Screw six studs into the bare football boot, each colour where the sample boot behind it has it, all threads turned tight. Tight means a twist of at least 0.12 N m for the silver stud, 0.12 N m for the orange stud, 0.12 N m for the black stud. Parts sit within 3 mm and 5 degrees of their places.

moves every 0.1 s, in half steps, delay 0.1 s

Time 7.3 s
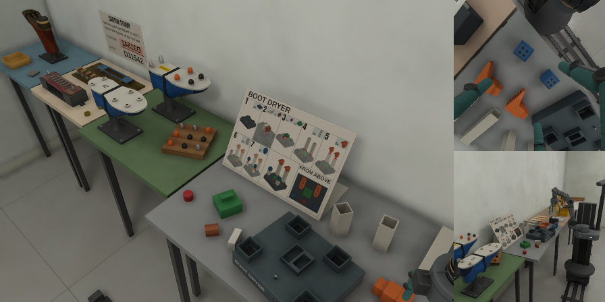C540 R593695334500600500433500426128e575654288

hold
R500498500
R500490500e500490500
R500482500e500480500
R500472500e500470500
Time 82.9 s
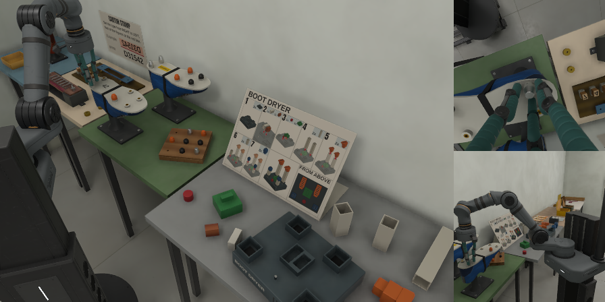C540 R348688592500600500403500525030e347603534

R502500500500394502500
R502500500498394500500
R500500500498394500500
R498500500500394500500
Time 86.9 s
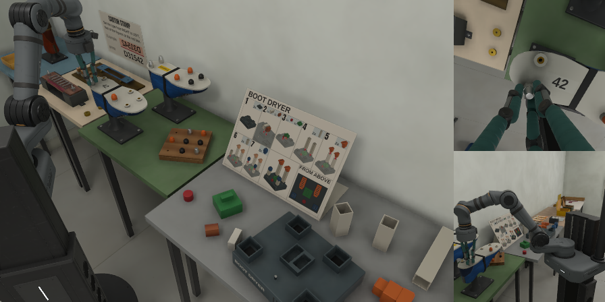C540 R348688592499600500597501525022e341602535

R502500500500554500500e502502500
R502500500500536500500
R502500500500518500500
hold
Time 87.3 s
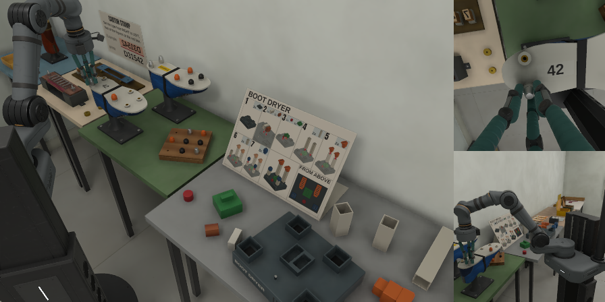C540 R348688592500600500599500484022e340602535

hold
R502500500500502500510
R502500500500502500508
R500500500
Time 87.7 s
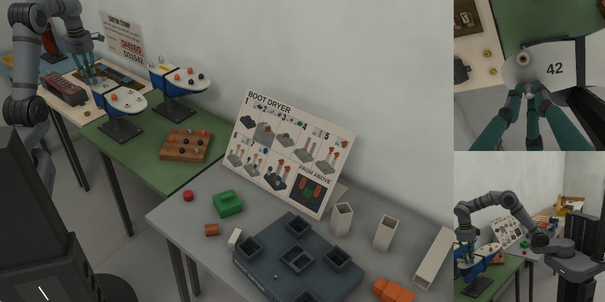C540 R348688592500600500598500482024e340602535

hold
hold
hold
hold
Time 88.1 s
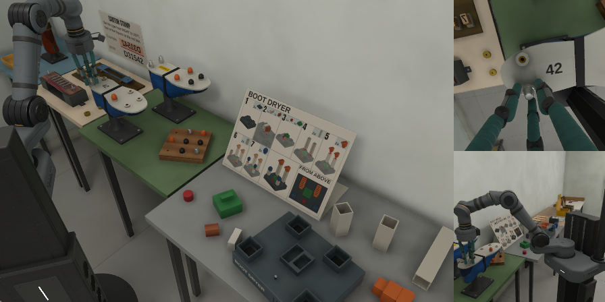C540 R348688592500600500598500481030e340602535

R500486500
R502468500500498500500
R509452496500486500500
R522448488500472500504
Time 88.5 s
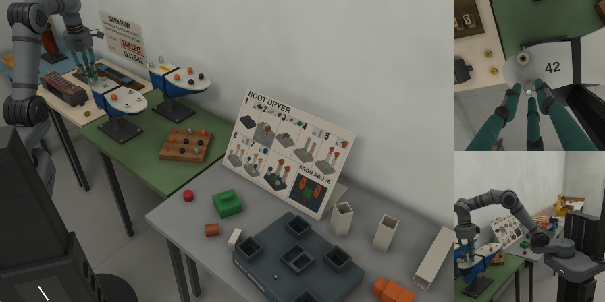C540 R348683592500600500599500483030e340601534

R551462471500460500500
R577480458498452500500
R594492451498448500500
R596498448498448500500
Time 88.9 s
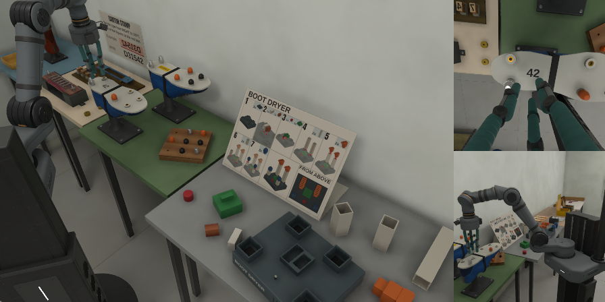C540 R361676585500600500599500514034e346599529

R592500449500450500500
R592500449500448500500
R592500449500448500500
R592500449498448500500
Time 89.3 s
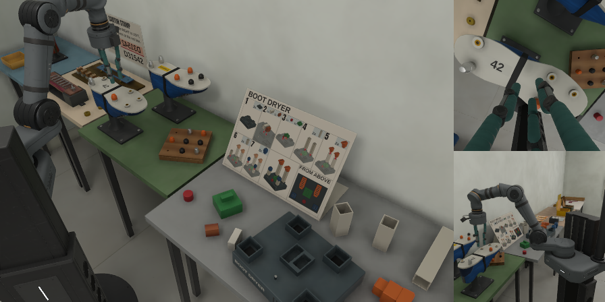C540 R382676574500600500586500551034e357596521

R592500449498448500500
R592500449500448500500
R594500449500448500500
R594500449500450498500
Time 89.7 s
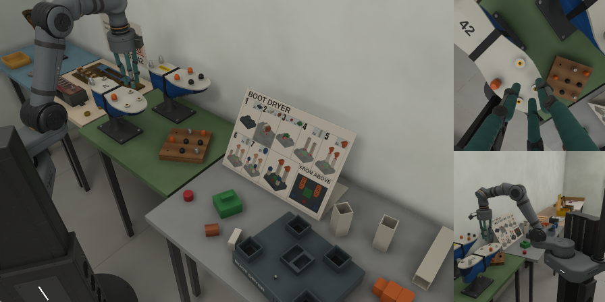C540 R402676563499600500560500580034e369596514

R592506451500450498500
R588516452500448500500
R585534455500448500500
R579552456500448500500
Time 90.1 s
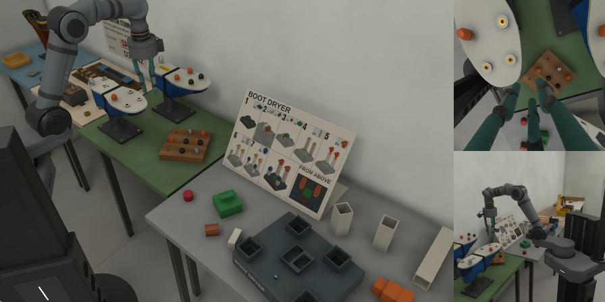C540 R422679553500600500526500597034e381599509

R570568462500448500500
R561578468500448498500e555524487
R557582470500448498500
R555582471502448500500
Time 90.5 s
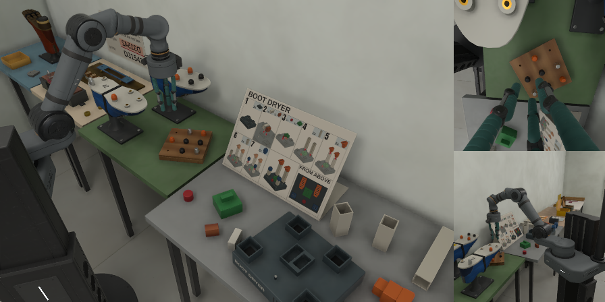C540 R437694545500600499487501599034e394604507

R555584471502448500500
R555584471502448498500
R555580471502450498500
R551576471500450500500
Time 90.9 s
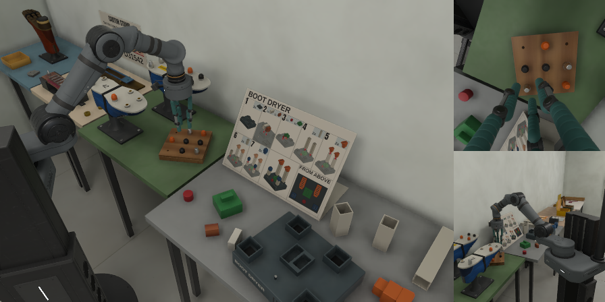C540 R449712538500600500450500587034e406612506

R542566477500448500500
R532556486502450498500
R517542493502456498500
R505530497500464500500
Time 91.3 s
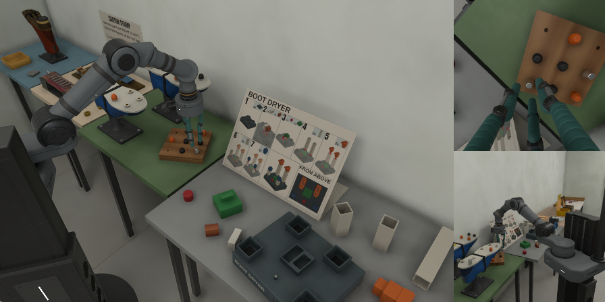C540 R457726534500600500422500562034e415622504

R502514500500480500500
hold
R500498500
hold
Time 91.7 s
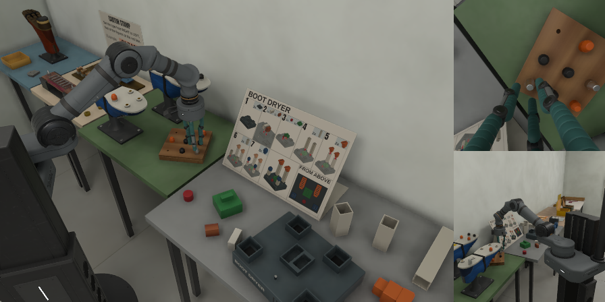C540 R458729534500600500414500552034e417625505

hold
hold
R500510502
R502520502
R504528501
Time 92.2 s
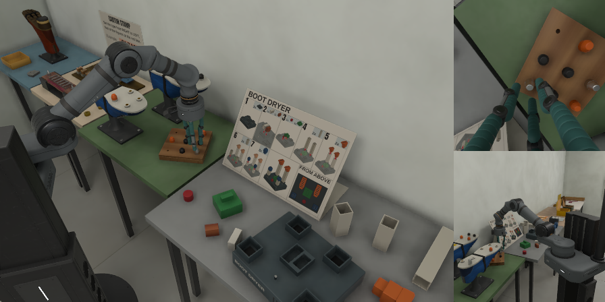C540 R458730534500600500415500552034e417625505

R504530501
R502526502
R500522502
R500516502
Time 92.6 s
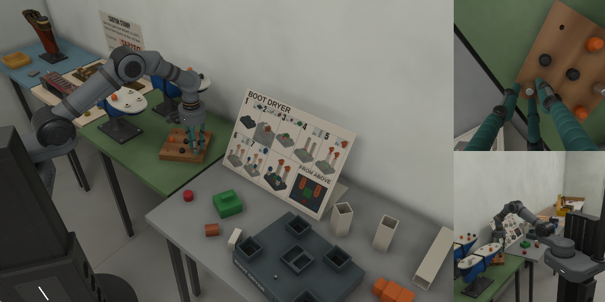C540 R458736534500600500415500552034e419629506

R500510500500500500484
R500506500
hold
hold
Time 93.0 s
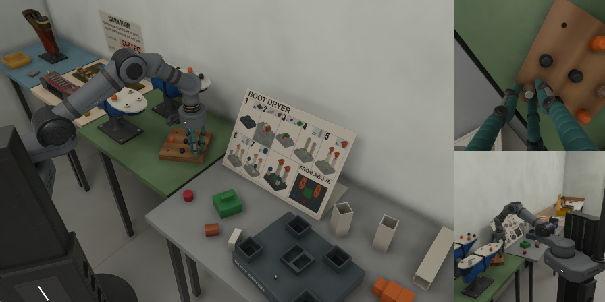C540 R459738534500600500415500552029e419631506

hold
hold
hold
hold
R498488500
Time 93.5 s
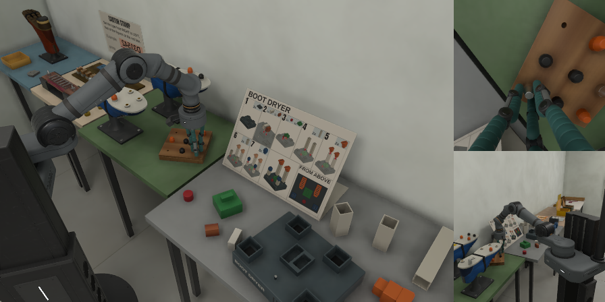C540 R459738534500600500415500552022e419631506

R496474501500496500500
R489458506500486500500
R478446514500474500500
R461436528500460500500
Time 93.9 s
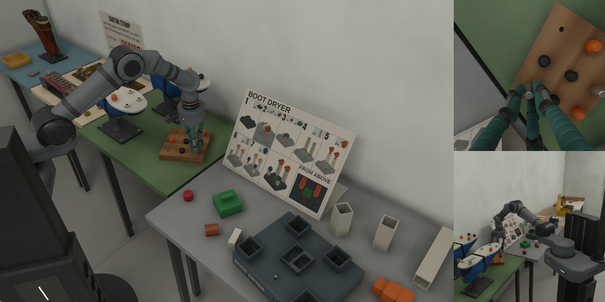C540 R458733535500600500412500548022e417627506

R446432537500452500500
R441428542498450500500
R439426543498450502500
R439426543498450502500
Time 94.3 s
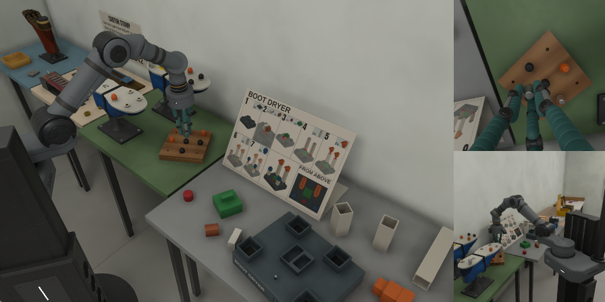C540 R447718542501600500401501516022e408616508

R439426543498452502500
R439424543498452502500
R439424543500450500500
R439424545500450500500
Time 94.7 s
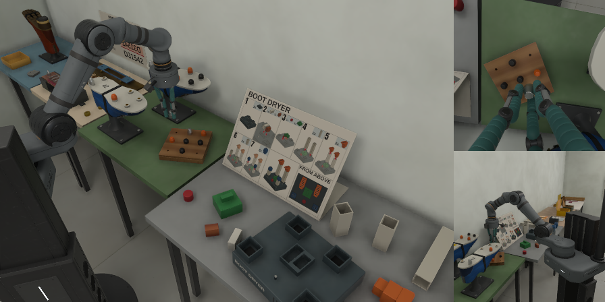C540 R434702551500600500402500479022e397608509

R439426543498450502500
R436430545498450502500
R432436550498450500500
R427450553500450500500
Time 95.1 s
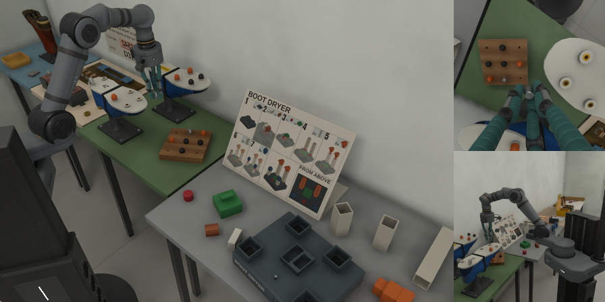C540 R420685560500600500417500444022e387603512

R420464559500450500500
R416480561500450500500
R414492562498450500500
R412500562498450502500e463516542
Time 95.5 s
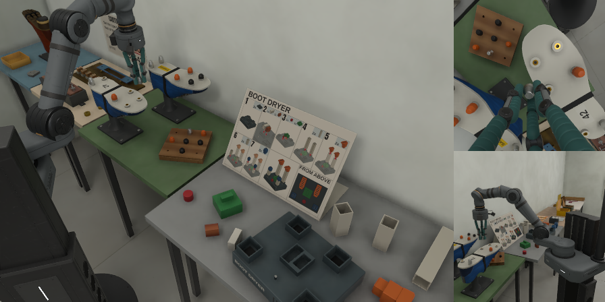C540 R403677572501600500444501417022e378603519

R412502562500450502500e464518544
R414500562502450502500e458518545
R414500562502450500500e455522550
R414500562500452500500
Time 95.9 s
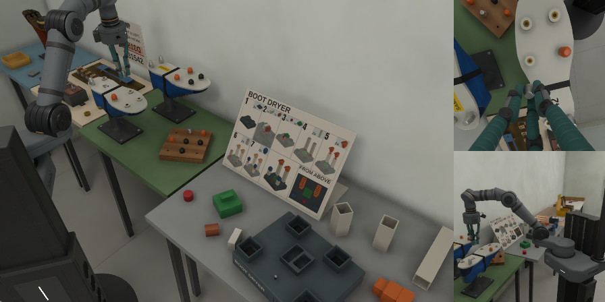C540 R384677586500600500479500402022e369607529

R416500559500450500500
R427502553500450500500
R439500543500452500500
R457500531502458502500
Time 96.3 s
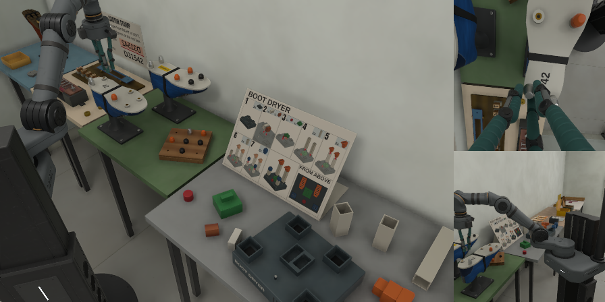C540 R365677598500600499517499402022e358613541

R470500522502466502500
R486500511500480500500
R495500505500494500500
hold
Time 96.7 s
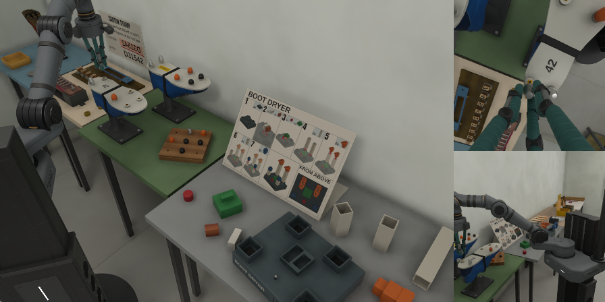C540 R358677603500600500541500409022e353616546

hold
hold
hold
R500508500500490500500
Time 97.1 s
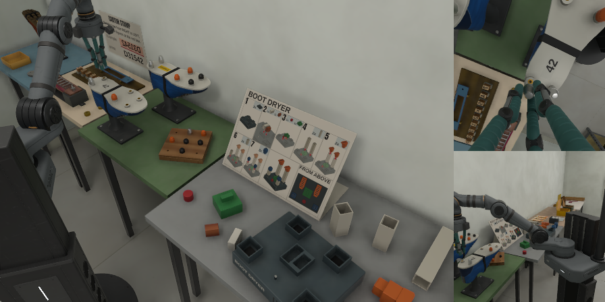C540 R358677603500600500541500409022e353616546

R500516498500480500500
R500522498500478500500
R500526498500478500500
R500526498500478500500
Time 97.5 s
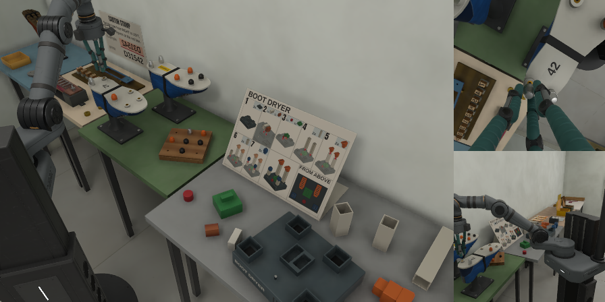C540 R358680603500600500551500414022e353616545

R498524500500478500500
R500520500500486500500
R500516500
R500510500
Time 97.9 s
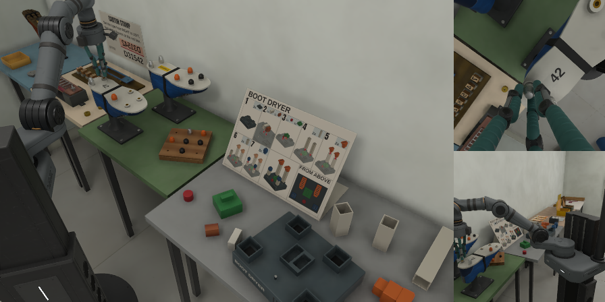C540 R358685603500600500563500423022e354616544

R500508500
hold
hold
hold
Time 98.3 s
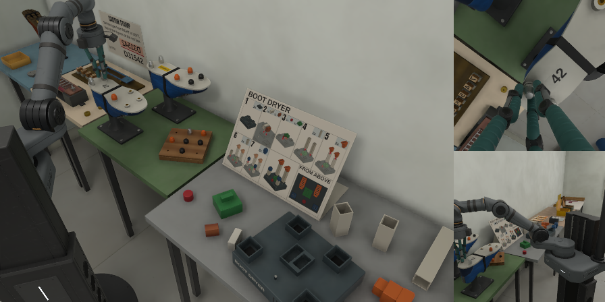C540 R357687603500600500563500423022e354616544

R504502499
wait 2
R504502499500536500500
R504502499500574500500
R504502499500596500500e504504499
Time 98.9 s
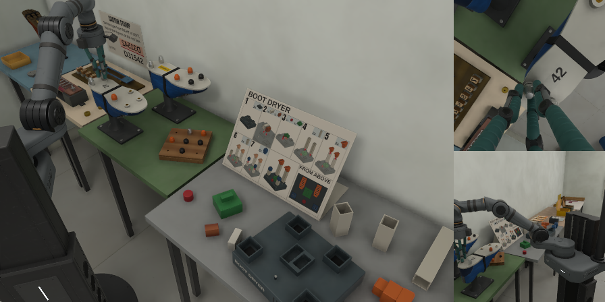C540 R357687603500600500555500417022e354616544

R504502499502604500500
R504502499502608498500
R502502500500608498500
R502502500500608500500e505506503
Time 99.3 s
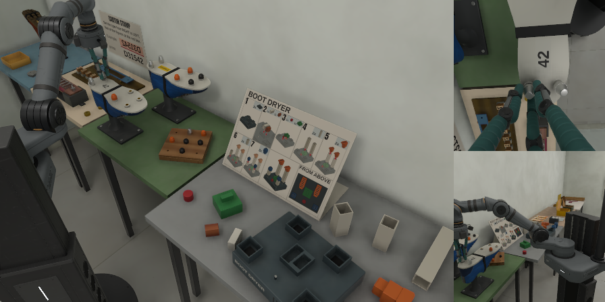C540 R357687603500600501484501401022e354616543

R502502500500608500500
R504502499500608500500
R502502500500608500500
R502502500500608500500
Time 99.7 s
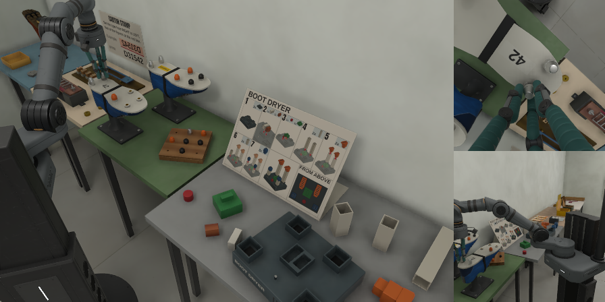C540 R357687603500600500417500443022e355617544

R502502500500608500500
R502502500500608500500e504504499
R502502500500606498500
R502502500500606498500
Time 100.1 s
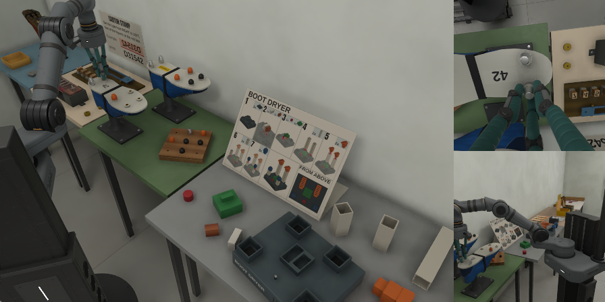C540 R357687603500600500402500521022e355617544

R502502500502608498500
R502502500502608498500
R502502500500608500500e502504502
R502502500500608500500
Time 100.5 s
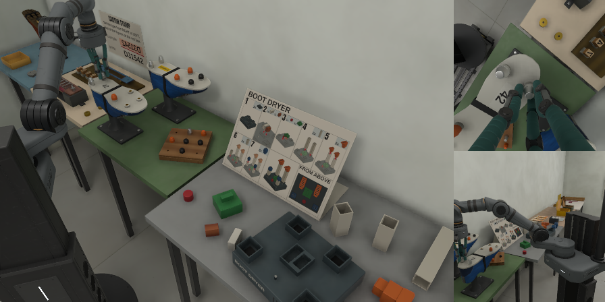C540 R357687603500600500447500585022e355616544

R502502500500608500500
R502502500500606500500e504506501
R502502500500606498500
R502502500500608498500
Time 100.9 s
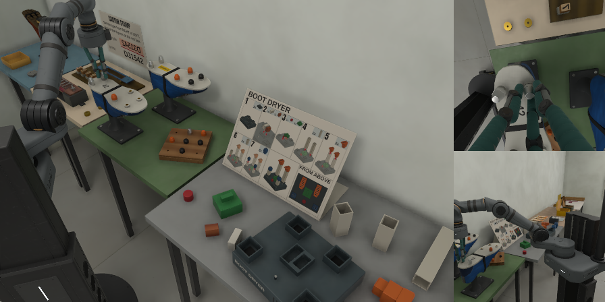C540 R357687603500600500524500597022e355617544

R500502502502608498500
R500502502502608498500
R502502502500608500500e502506502
R502502502500608500500
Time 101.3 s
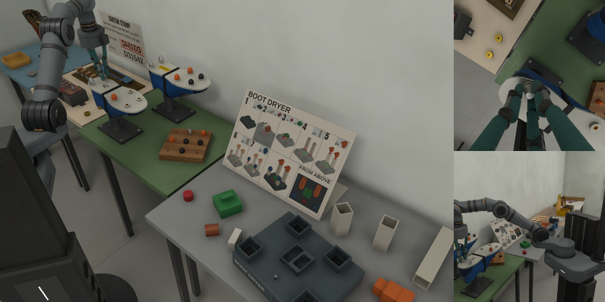C540 R357687603500600500587500550022e355617544

R500502502500604498500
R500502502500588498500
R500502502500564500500
R500502502500534500500
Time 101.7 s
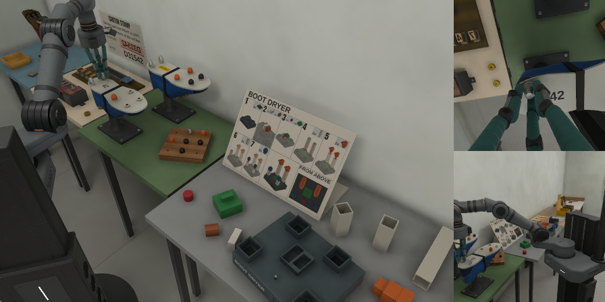C540 R357687603500600500597500477022e355618544

R500502502500512498500
hold
hold
R500502502500500500510
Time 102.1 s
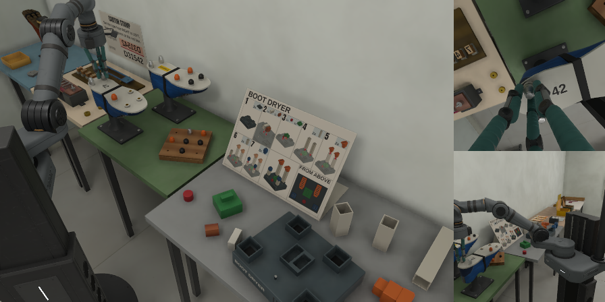C540 R357687603500600500593500462022e355618544

R500502502500500500508
hold
hold
R500498498500494500500
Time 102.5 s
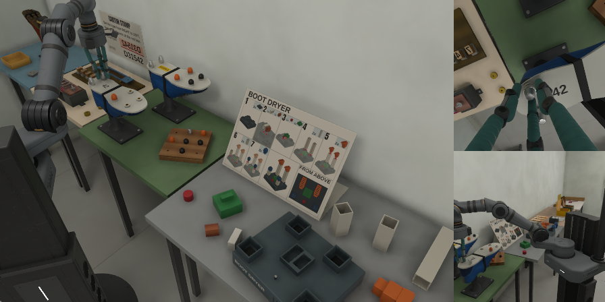C540 R358688603500600500593500462030e355618544

R500498498500464500500e504502497
R500500500500430500500
R500500500500408500500
R500500500500396500500
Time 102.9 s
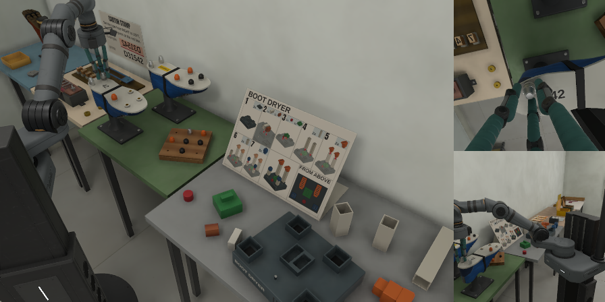C540 R358687603500600500599500488030e355618544

R498500500500392500500
R500500500500392500500
R500500500500392500500
R500500500498392500500e502508502
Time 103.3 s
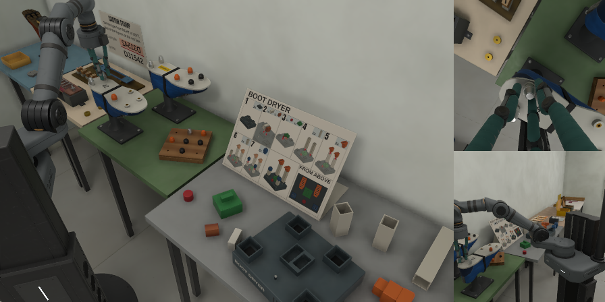C540 R357687603501600500578499562030e355617544

R500500500498392500500
R502500500498392502500
R500500500500392502500
R498500500500392500500
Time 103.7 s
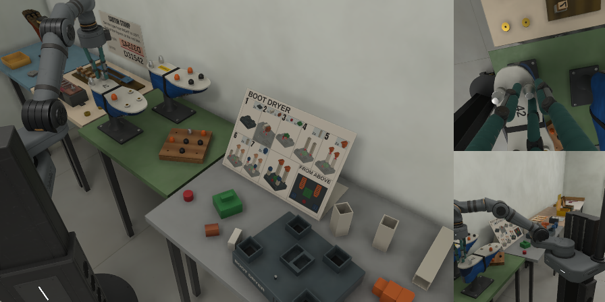C540 R358687603500600500509500600030e355618544

R500500500500392500500
R500500500498392500500
R500500500498392500500
R500500500500392500500
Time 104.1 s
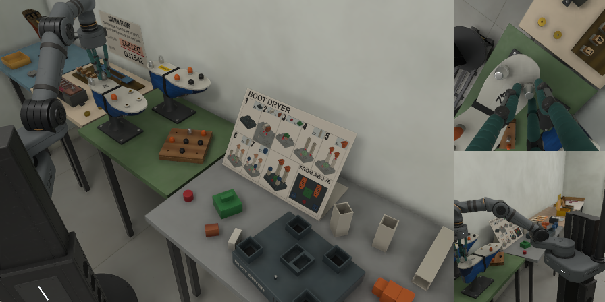C540 R358687603500600500433500575030e355617544

R502500500500392500500e504504499
R502500500500392500500
R500500500498392500500
R498500500498392500500
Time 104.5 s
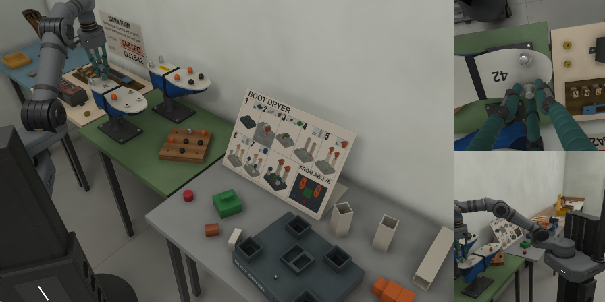C540 R358687603500600500400500503030e355617544

R498500500500392500500
R500500500500394500500
R502500500498394500500
R500502500498392500500
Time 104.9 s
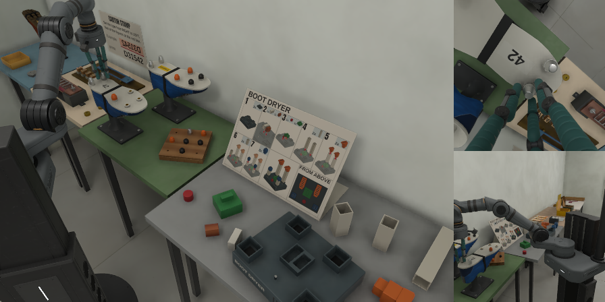C540 R357687603500600501429501430030e354616544

R500502500500392500500e504504501
R500500500500398500488
R502498500500434500500
R498498500500472500500
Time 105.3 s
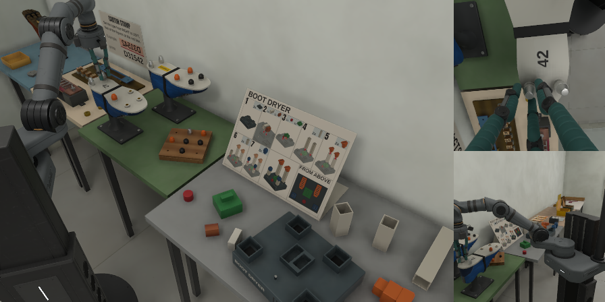C540 R358688603500600500500500400029e355617544

R500500500
hold
R500500500500500500500
hold
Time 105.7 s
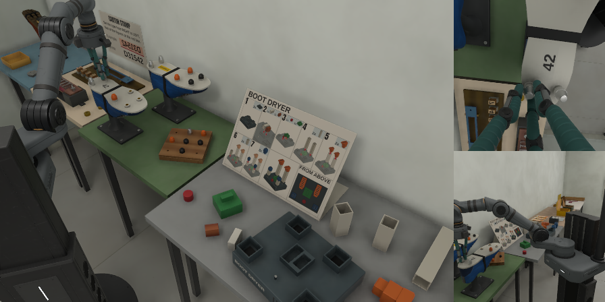C540 R358687603500600500513500401022e355616544

R500500500500506500500
R500500500500534500500
R500500500500566500500
R500500500500590500500
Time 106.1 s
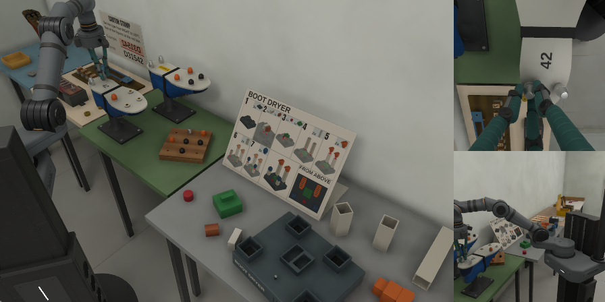C540 R358687603500600500495500400022e354616544

R500500500500600500500
R500500500500602500500e502506502
R500500500500602500500
R500500500500604500500
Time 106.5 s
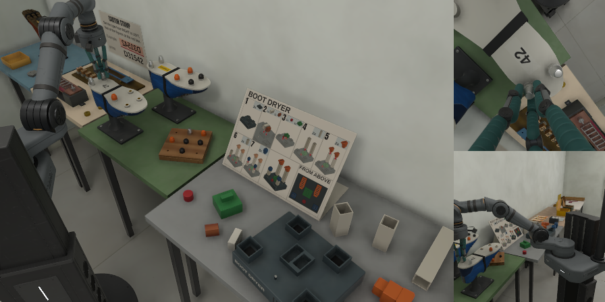C540 R358687603500600500429500429022e354617544

R500500500500604498500
R500500502502604498500
R500500502502604500500e504502499
R500500502502604500500
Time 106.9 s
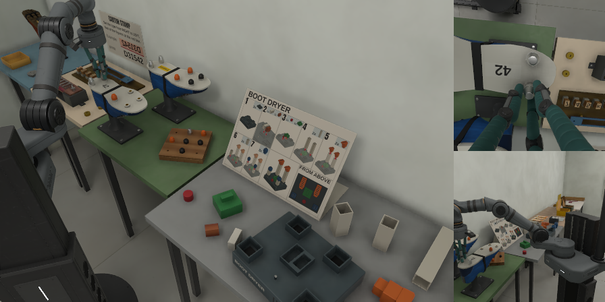C540 R357687603500600500400500500022e354617544

R500500502502604500500
R500500502502604500500
R500500502502604498500
R500500502502604498500e502504498
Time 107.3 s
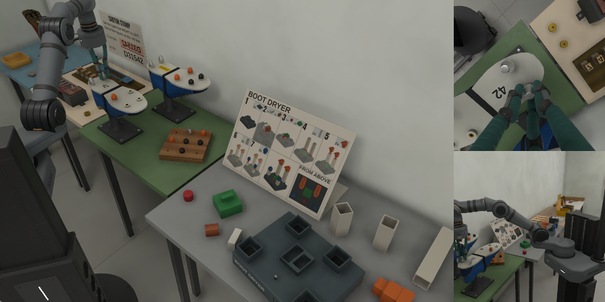C540 R357688603500600500429500570022e355617544

R502500502502604500500
R502500502502602500500
R502500502500604500500
R500500502500604500500
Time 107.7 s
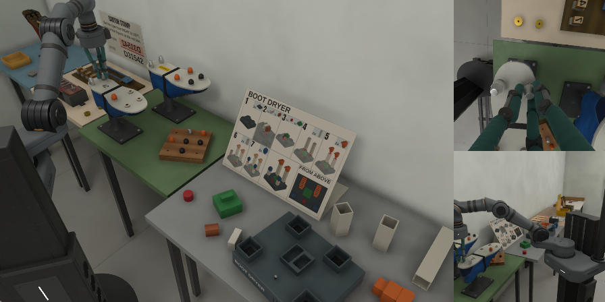C540 R357688603500600500499500600022e355617544

R500500500502604498500
R500500500502604498500e502504498
R502500500500604498500
R502500500500604500500
